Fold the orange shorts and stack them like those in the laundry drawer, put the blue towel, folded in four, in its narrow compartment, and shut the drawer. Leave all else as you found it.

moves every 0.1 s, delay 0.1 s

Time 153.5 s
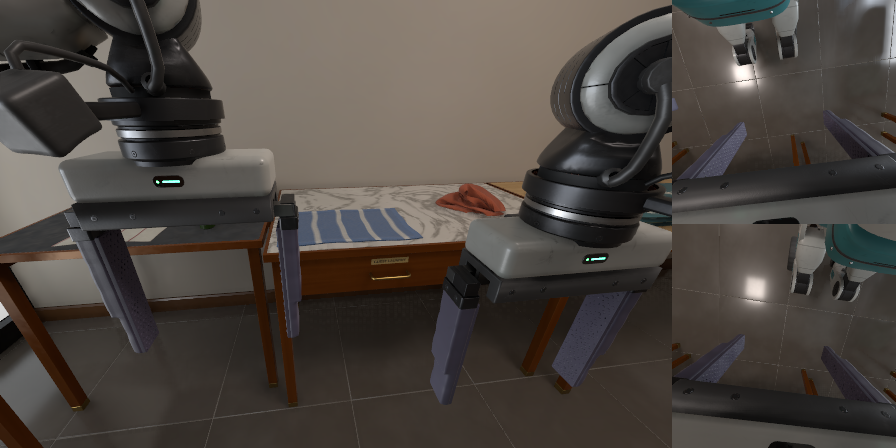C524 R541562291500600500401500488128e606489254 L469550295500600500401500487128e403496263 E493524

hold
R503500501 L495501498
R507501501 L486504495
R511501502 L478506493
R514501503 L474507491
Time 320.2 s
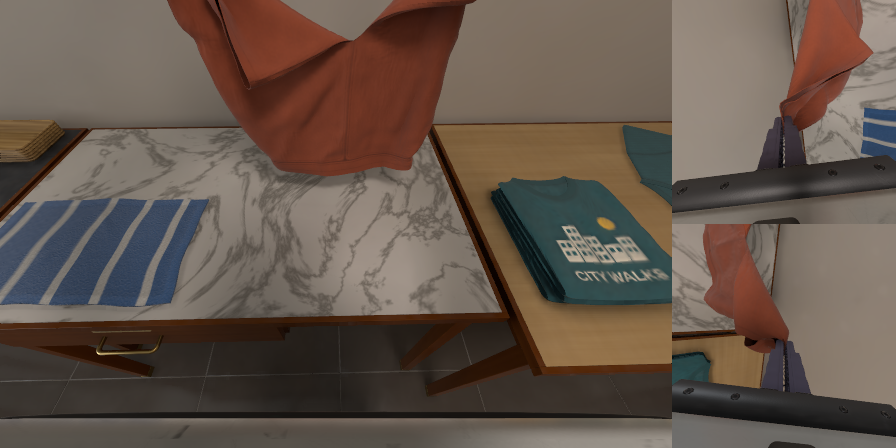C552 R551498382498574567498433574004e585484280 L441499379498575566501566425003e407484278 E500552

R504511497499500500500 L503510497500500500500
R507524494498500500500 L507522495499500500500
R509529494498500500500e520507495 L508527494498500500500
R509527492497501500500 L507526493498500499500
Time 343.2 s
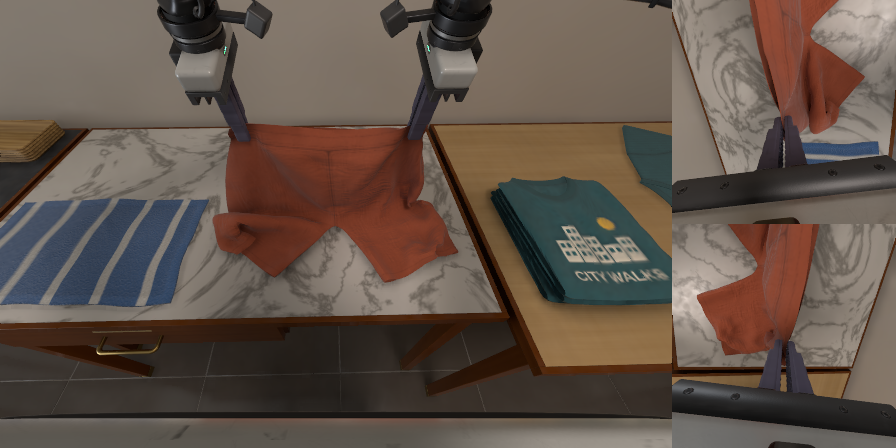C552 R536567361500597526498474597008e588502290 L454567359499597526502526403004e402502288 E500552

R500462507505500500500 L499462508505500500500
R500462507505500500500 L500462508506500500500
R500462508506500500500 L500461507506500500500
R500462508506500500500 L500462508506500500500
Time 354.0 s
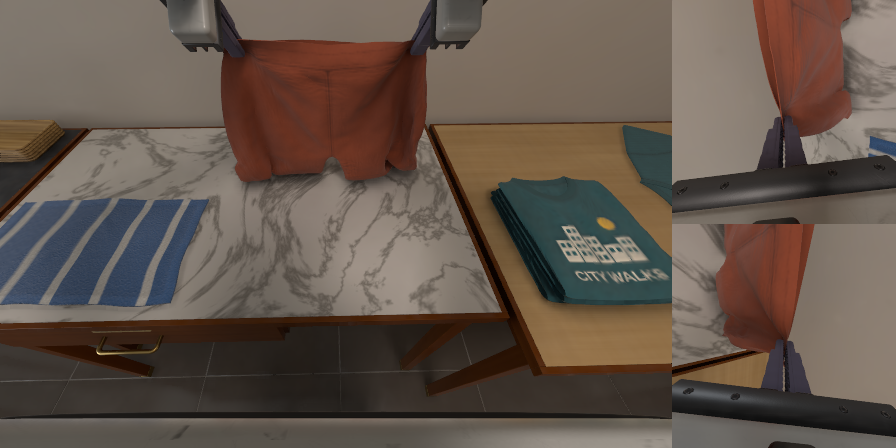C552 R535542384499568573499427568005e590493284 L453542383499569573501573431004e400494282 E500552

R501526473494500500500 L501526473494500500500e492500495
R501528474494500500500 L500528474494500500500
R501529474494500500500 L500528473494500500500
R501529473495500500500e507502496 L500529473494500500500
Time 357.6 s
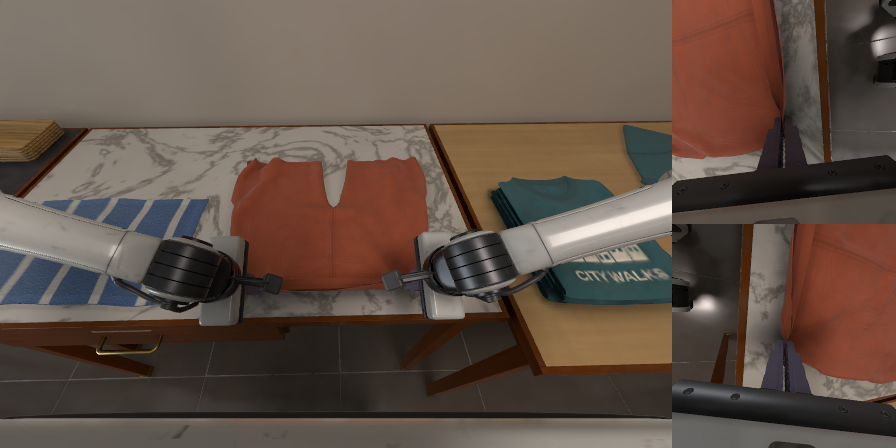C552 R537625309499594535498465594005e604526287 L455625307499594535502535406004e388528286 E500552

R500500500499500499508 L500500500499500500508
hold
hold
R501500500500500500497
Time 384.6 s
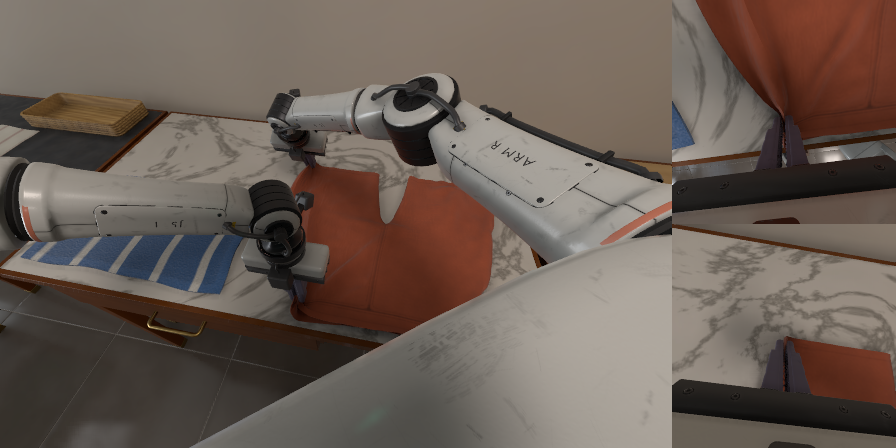C552 R480621405510586551598500481004e527538323 L479625302500600500598500481006e417525272 E475552

R517467496501500499500 L508481498499500500500
R517468497502500499500 L508482498
R516468497 L508481499
R519470496501500500500 L510483498
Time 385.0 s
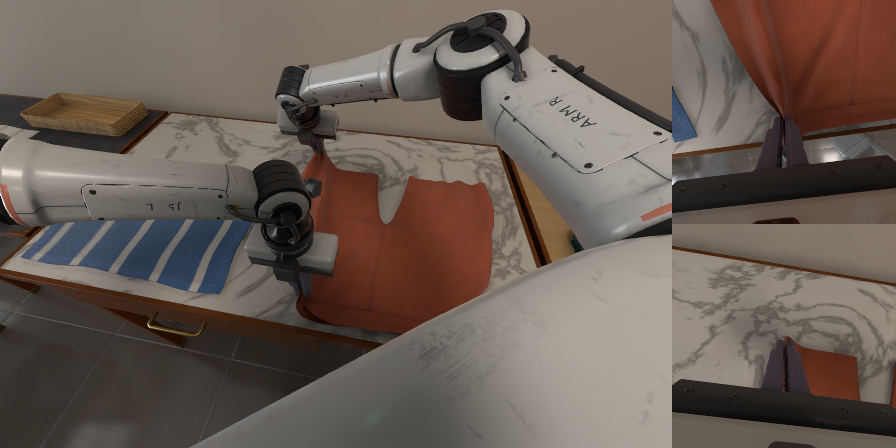C552 R487607403510584553598500482004e539526327 L482617301501600500598499481006e418521272 E475552

R529475494502500500500 L514486497500500501500
R537481493502500499500 L518489497
R540482493502500499500 L520489497
R540482492502500499500 L518489497
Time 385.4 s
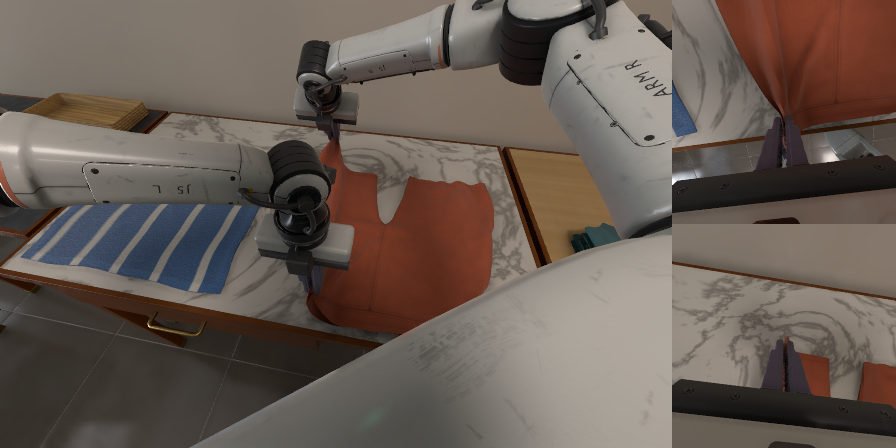C552 R499596401510583555598500482004e554516327 L488610300500600500598500481006e423518273 E475552

R539483492502500499500 L518490496
R539482492503500499500e542496491 L519490497
R540482493503501499500 L519490497
R540482493502501499500 L519489496
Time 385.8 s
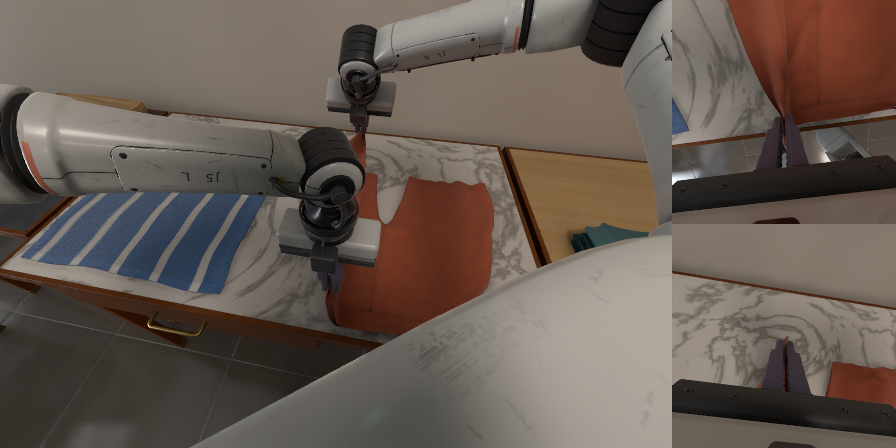C552 R516588397510580558598500482004e573512324 L496606299500600500598500481006e429516275 E475552

R539482492502500499500 L519489496
R538482492503500499500 L519490497
R539482493e539509481 L519490497
R534485494502500499500 L515491497
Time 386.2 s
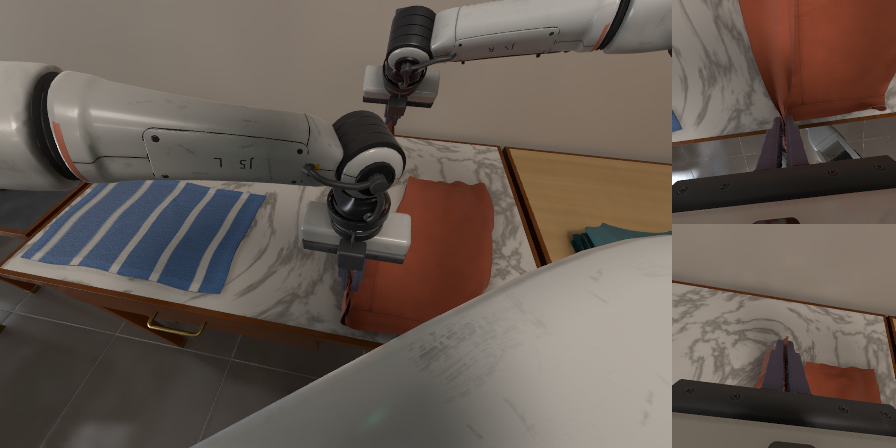C552 R533580393511578562598500482004e590511317 L505601297500600500598500481006e436514275 E475552

R519492497 L508495498
hold
R499500501500501500500
hold
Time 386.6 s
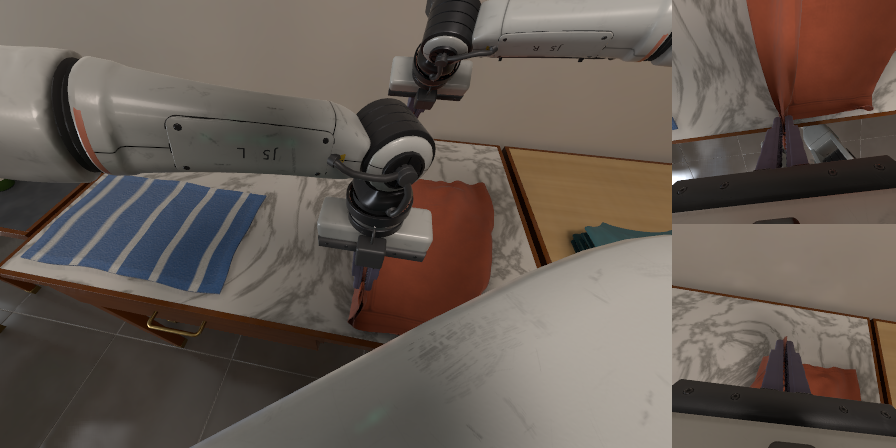C552 R542576392511577563598500482004e599514312 L509598296500600500598500481006e439513275 E475552

hold
hold
L500500500
hold
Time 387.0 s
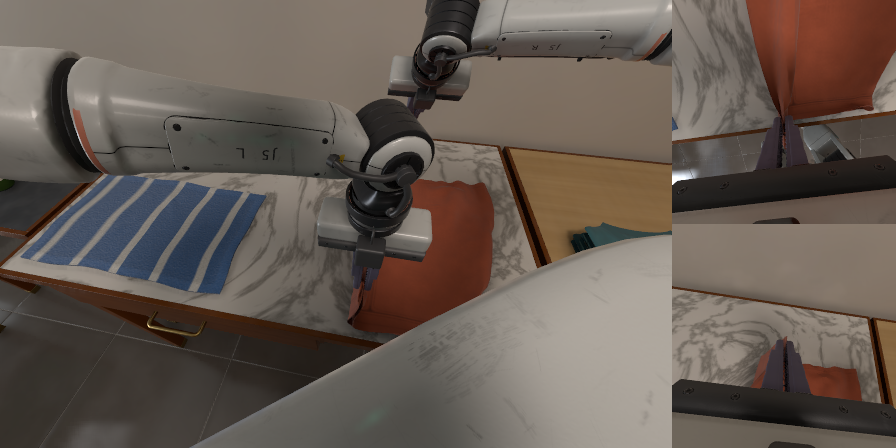C552 R542576392512577563598500482004e599514312 L509598296500600500598500481006e439513275 E475552

hold
hold
hold
hold
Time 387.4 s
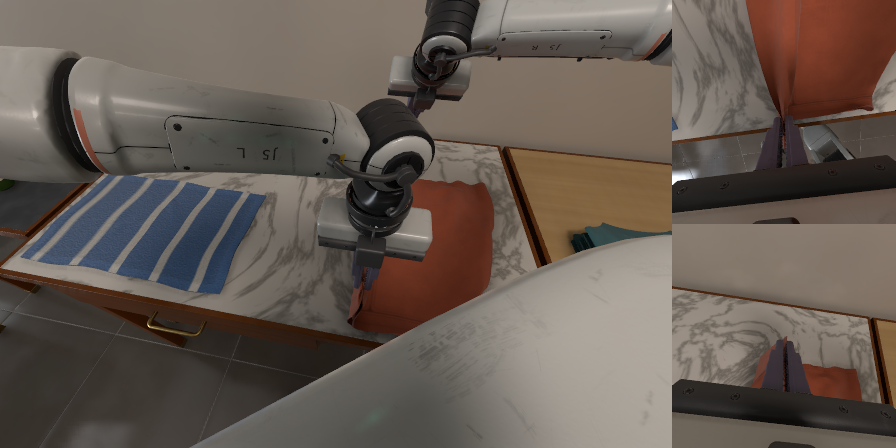C552 R542576392512577563598500482004e599514312 L509598296500600500598500481006e439513275 E475552

hold
R499499501
R497499501 L499500500 B500500499
B500500497
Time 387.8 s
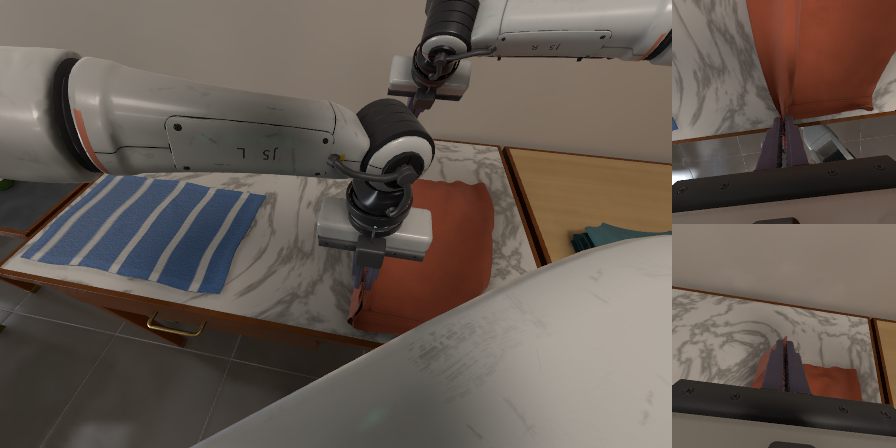C552 R542576392512577563598500482004e599514312 L509598296500600500598500481006e439513275 E475552

R498500501 L498500500500499500500 B500500496
R497500501500499500500 B500500495
R495500501 L497500500500499500500 B500500493
R494500501500499500500 L497500500 B500500491
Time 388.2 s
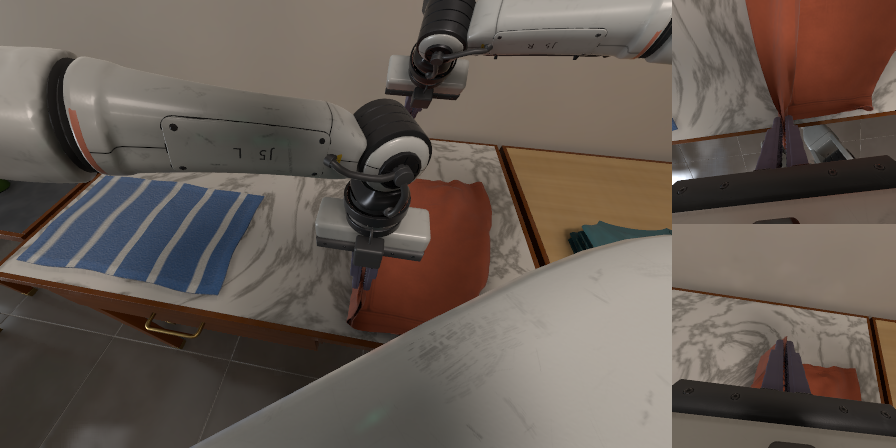C552 R541576392511577563598500482004e598514313 L508598296500600500598500482006e438513275 E475552

R492500502501498500500 L496500500500499500500 B500500490
R490500502 L495500500499498500500 B500500489
R487500503500498500500 L494500500499498500500 B500500488
R485500503500498500500 L493500500500498500500 B500500487
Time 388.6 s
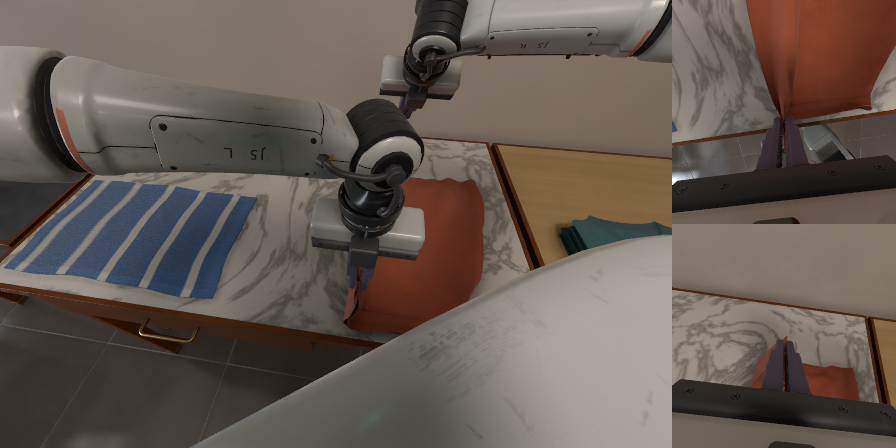C552 R537576393510577563599500484004e596513314 L507598297500600500599500484006e437513275 E475552

R485500502500497500500 L493500499500497500500 B500500486
R484499502500497500500 L493500499500497500500 B500500485
R482499503500497500500 L492500500500497500500 B500500483
R480500503501497500500 L491500500500497500500 B500500482
